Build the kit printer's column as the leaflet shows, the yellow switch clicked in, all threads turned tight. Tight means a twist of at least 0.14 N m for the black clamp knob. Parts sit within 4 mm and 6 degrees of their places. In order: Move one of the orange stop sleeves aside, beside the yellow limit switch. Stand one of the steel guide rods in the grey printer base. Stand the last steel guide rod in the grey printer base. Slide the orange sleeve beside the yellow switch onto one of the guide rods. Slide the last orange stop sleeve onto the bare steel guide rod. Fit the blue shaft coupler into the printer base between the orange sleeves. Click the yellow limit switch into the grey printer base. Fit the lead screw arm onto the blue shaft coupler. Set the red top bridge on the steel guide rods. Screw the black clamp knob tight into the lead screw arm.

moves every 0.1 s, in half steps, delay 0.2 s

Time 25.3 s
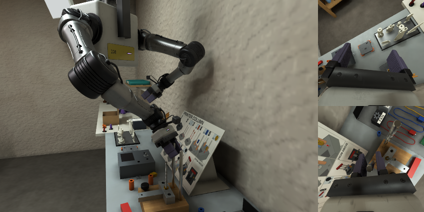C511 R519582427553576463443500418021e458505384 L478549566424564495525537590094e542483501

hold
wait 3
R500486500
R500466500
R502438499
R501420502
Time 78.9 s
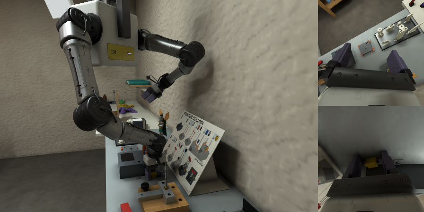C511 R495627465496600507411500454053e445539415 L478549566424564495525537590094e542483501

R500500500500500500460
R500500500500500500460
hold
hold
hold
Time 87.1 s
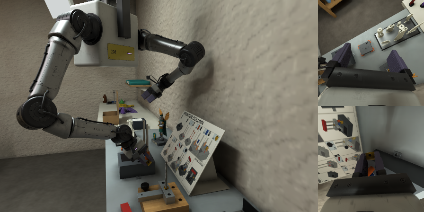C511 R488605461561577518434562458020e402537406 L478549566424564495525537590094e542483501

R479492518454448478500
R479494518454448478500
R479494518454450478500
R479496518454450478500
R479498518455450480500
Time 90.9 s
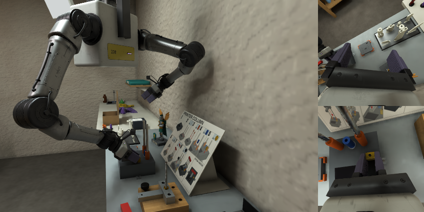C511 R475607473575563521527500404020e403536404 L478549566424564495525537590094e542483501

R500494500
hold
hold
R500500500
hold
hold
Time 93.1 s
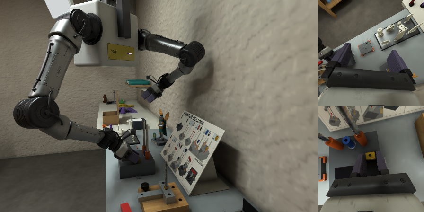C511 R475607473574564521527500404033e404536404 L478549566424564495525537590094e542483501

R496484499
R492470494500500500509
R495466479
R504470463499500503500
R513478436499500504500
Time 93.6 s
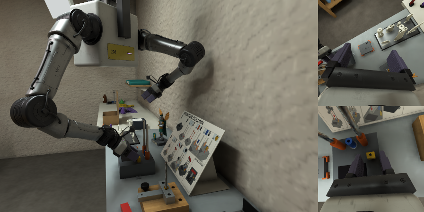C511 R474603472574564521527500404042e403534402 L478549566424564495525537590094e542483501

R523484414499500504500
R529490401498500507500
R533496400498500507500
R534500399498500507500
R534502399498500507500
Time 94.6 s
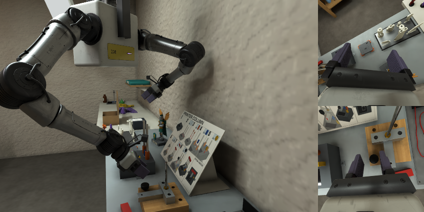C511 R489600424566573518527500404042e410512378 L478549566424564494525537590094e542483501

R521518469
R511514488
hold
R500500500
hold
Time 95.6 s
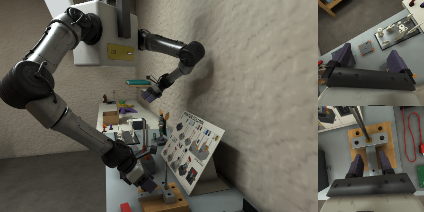C511 R496606413565574518527500404042e416511378 L478549566424564495525537590094e542483501

R517534507
R511522502
R504510501
hold
hold
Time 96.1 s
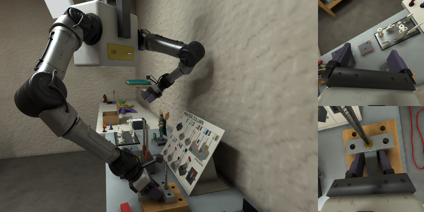C511 R500614415564575518527500404042e421518383 L478549566424564495525537590094e542483501

R499500498500500500460
R499500498500500500460
R500500500500500500460
hold
hold
R500500500500500500464
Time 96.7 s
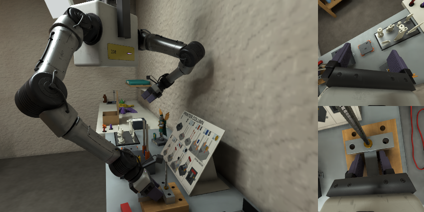C511 R500614415564575518527500404042e421519383 L478549566424564495525537590094e542483501

hold
hold
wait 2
R500488500
R500474500
R502452499
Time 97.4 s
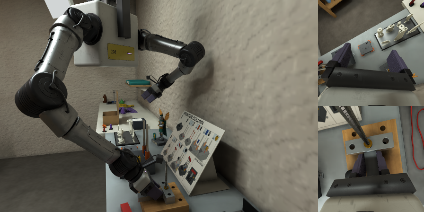C511 R500614415564575518527500404030e421519383 L478549566424564495525537590094e542483501

R498434501
R487420505
R471416514
R453422529
R440426540
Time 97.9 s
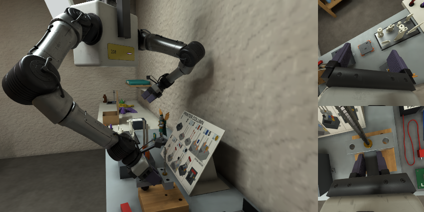C511 R498598416564575517527500404030e421508376 L478549566424564494525537590094e542483501

R435432550
R436438559
R441442567
R445446572
R451448579
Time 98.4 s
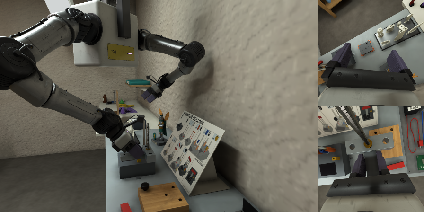C511 R483581427564575517527500404029e409498370 L478549566424564495525537590094e542483501

R458452587
R469454592
R479458596
R488462600
R500466602
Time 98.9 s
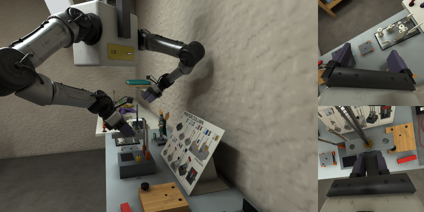C511 R470566452564575517527500404029e406503373 L478549566424564495525537590094e542483501

R513474604
R523480600
R525490584
R524498563
R518508540
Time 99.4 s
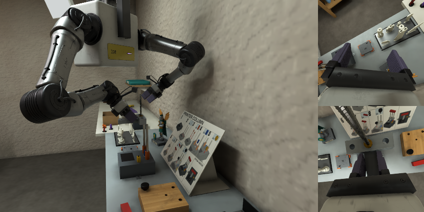C511 R472559479564575518527500404029e420526390 L478549567424564495525537590094e542483501

R512510521
R505508507
R500502500502500499500
R499498498
hold
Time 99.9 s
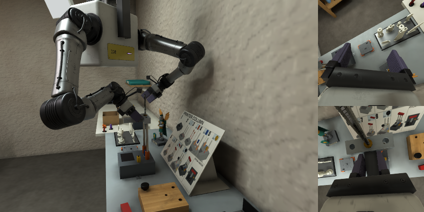C511 R476561487564575518527500404029e427533400 L478549566424564495525537590094e542483501

hold
R500498500
R501500502499500498500
R501502502
R501504502
R500506500
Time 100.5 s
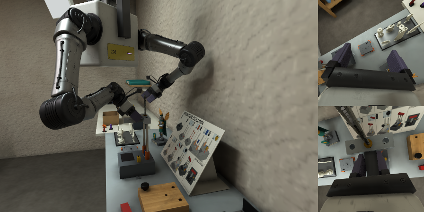C511 R476562487564575518527500404029e427533399 L478549566424564495525537590094e542483501

R500506500
R498504501
R498504501
R500504500
R500506500
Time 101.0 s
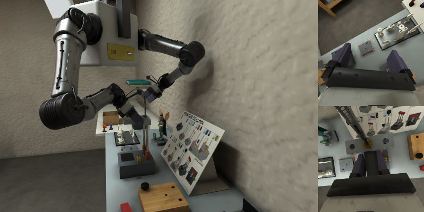C511 R476563487564575518527500404029e427534400 L478549566424564495525537590094e542483501

R500506500
Re506496498
R500500500
hold
hold
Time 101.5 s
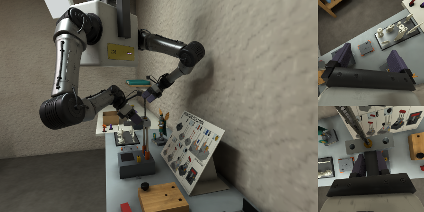C511 R476565487564575518527500404029e427533400 L478549567424564495525537590094e542483501

hold
R500514500
R500536500
R499560498
R499574498
R497582499
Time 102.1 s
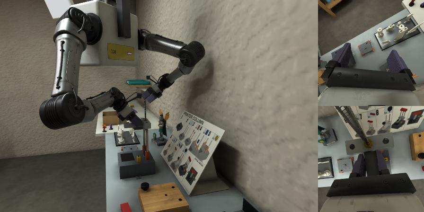C511 R476569487564575518527500404029e427533400 L478549566424564495525537590094e542483501

R498582501
R498574501
R500558500
R500538500
R500524500
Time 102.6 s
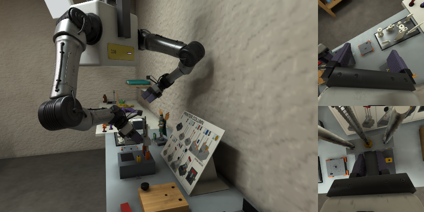C511 R476591487564575518527500404030e424536403 L478549566424564495525537590094e542483501

R499514498
R500508500500498500512
R500502500
R500500500499500498500
hold
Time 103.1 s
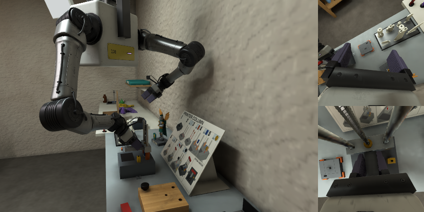C511 R476598487564575518527500404030e423537405 L478549566424564495525537590094e542483501

hold
hold
hold
hold
R500480500
R501462497500500500505
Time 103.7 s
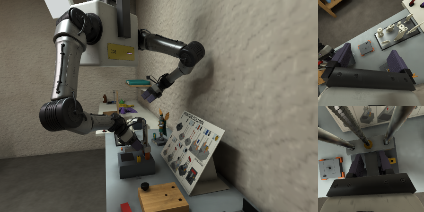C511 R476598487565574518527500404042e423537405 L478549566424564495525537590094e542483501

R500462483501502502500
R501472466502506506500
R502486440507516514500
R504496416513528525500
R501504400516538535500
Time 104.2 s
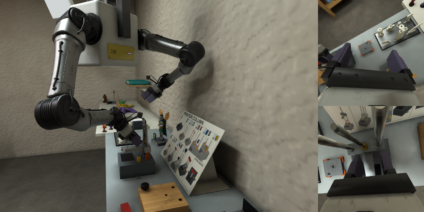C511 R476590482563576517524502403047e423534401 L478549567424564495525537590094e542483502

R501512394518542538500
R501516394518544540500
R501518394518544540500
R500520396518544540500
R498522397518544540500
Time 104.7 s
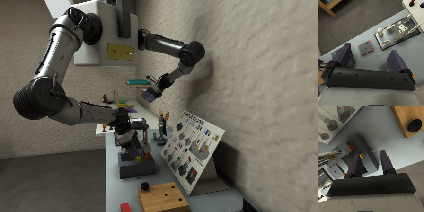C511 R476593454539591511483519403047e419522386 L478549566424564494525537590094e542483502

R498524399519544542500
R496526399519544542500
R499526401518544540500
R497528401518544540500
R498532403518544540500
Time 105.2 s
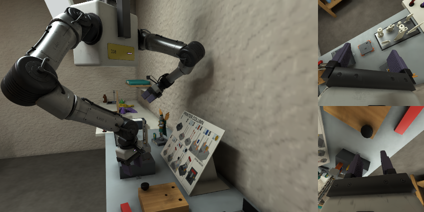C511 R476599426508598519438519424047e419509376 L478549566424564494525537590094e542483502

R499534407518542540500
R499534420516536535500
R500536432513528525500
R495536457507516514500
R496530478502506506500
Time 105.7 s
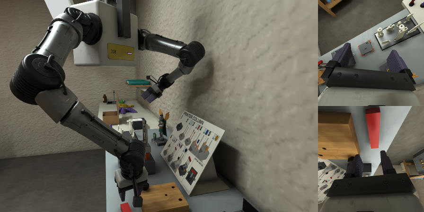C511 R476608401485592536411503455047e425508376 L478549566424564495525537590094e542483501

R499518492
hold
hold
hold
R498516507
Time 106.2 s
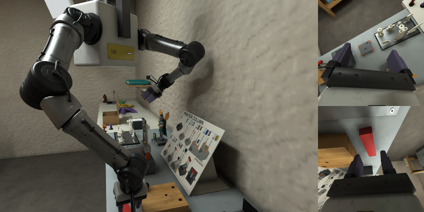C511 R476614397483591539409500459047e428512379 L478549566424564495525537590094e542483501

R496532512
R493544517
R495546515
R495536510e514518516
R498520507
R500508500
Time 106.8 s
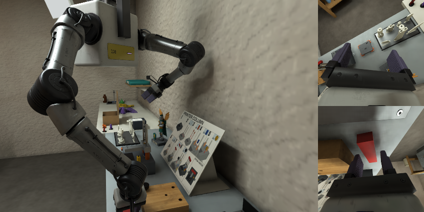C511 R475621399483591539409500459047e430518384 L478549566424564495525537590094e542483501

hold
hold
R500500500498500501460
R500500500498500501460
R500500500500500500460
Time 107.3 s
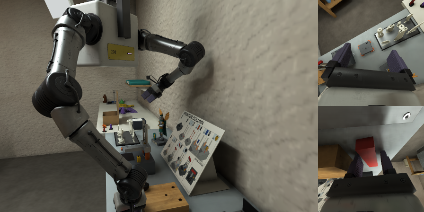C511 R474625400483591539409500459047e432519385 L478549566424564495525537590094e542483501

R500500500500500500460
R500500500500500500465
R500500500
hold
hold
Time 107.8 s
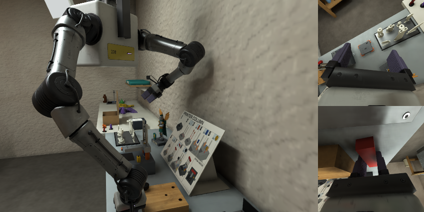C511 R474625400482591538409499459027e432519385 L478549566424564495525537590094e542483501

R500482500
R501462502
R502434512500502500500
R503414527
R505406543502502499500
R507406555502504499500
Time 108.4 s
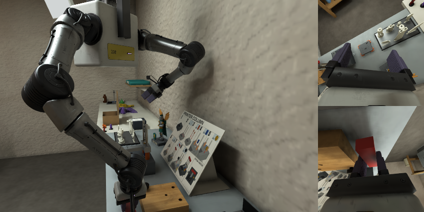C511 R475614403483591538408500460027e428514380 L478549566424564495525537590094e542483501

R508410565501504502500e489460476
R509414569501504502500e498468482
R509420575503504501500e502478489
R507424580503506501500
R509428586
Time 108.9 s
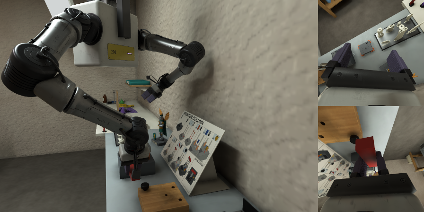C511 R477590419484591538407500463027e423502372 L478549566424564495525537590094e542483501

R510434588500504500500
R511440592500504500500
R510442594502504499500
R511448598502504499500
R510454600500504500500
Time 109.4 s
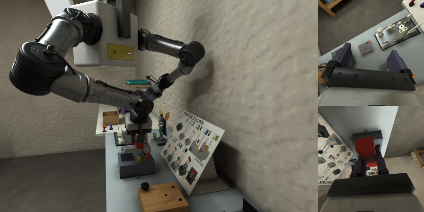C511 R479571443486591539406500467027e428501372 L478549566424564495525537590094e542483501

R509462605500504500500
R509468605500506500500
R507476606e572538553
R509484605503504501500
R508498588
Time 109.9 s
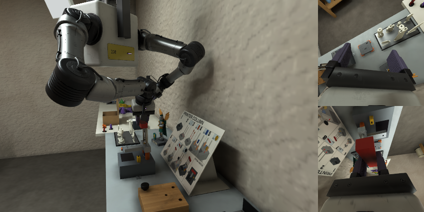C511 R481561468488591540404500471027e443510381 L478549566424564495525537590094e542483501

R505508568500502500500
R502514542
R501516521
R500510506
hold
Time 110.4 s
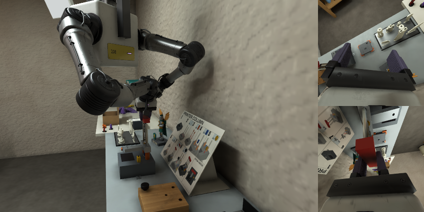C511 R483561490488591540404500473027e457519395 L478549567424564495525537590094e542483501

R500500500
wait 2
R500502500
R503506501
R503508501
R500506500
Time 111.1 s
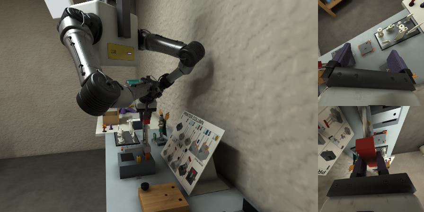C511 R483563490488591540404500473027e457520396 L478549566424564495525537590094e542483501

R498506501
R500506500
R500506500
R500506500
R500510500
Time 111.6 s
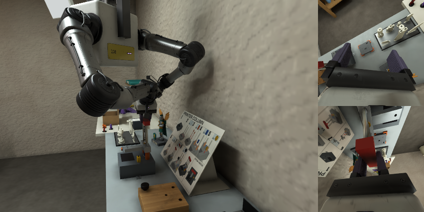C511 R483564490488591540404500473027e456521397 L478549566424564495525537590094e542483501

R502510499
R500510500
R500508500
R500500500
hold
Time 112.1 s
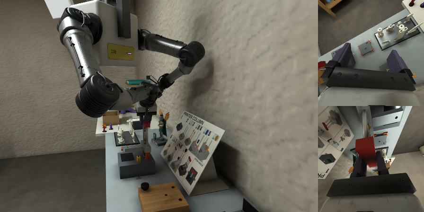C511 R483567490488591540404500473027e456521397 L478549566424564495525537590094e542483501

hold
hold
hold
hold
R500500500500500500515
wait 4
R502496489
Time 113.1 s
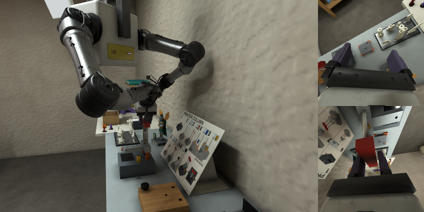C511 R483567490488591540404500473040e456521397 L478549566424564495525537590094e542483501

R507492472
R515484446
R521476422500500500510
R523480414499498498500
R518492417494492496500
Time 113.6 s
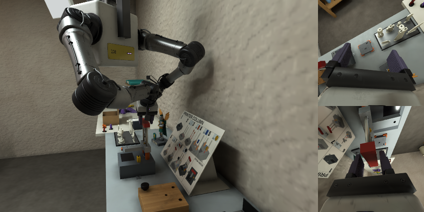C511 R485565484488591540404500473042e454518392 L478549567424564495525537590094e542483502

R511512418489486493500
R509532412485480493500
R504548408481476490500
R500558411481474488500
R497564418481474490500
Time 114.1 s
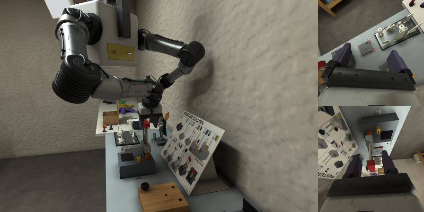C511 R489564463489593534406502466052e447507381 L478549566424564494525537590094e542483502

R496570423480474490500
R495574425479474488500
R494576428481474488500
R495574436483476489500
R495572449484480491500
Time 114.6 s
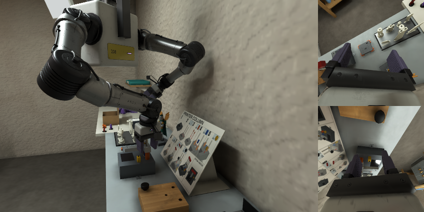C511 R489584438493599513419502441052e441505377 L478549566424564495525537590094e542483501

R496560463487486494500
R497542480494492496500
R501524491
hold
R500500500
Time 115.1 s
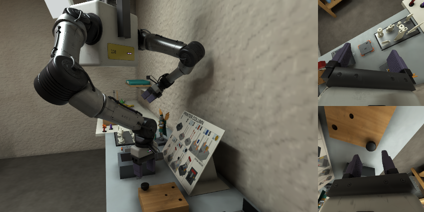C511 R487601426500600500430500429052e439509379 L478549566424564495525537590094e542483501

hold
hold
R500514500
R500534500498500501500
R501550502
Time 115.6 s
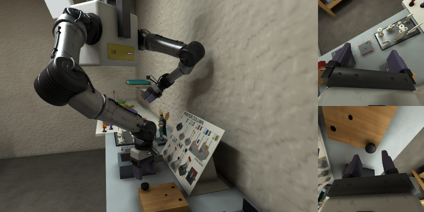C511 R487602425500600500430500428052e438509379 L478549566424564495525537590094e542483501

R501558502
R500550500
R500534500
R500516500
hold
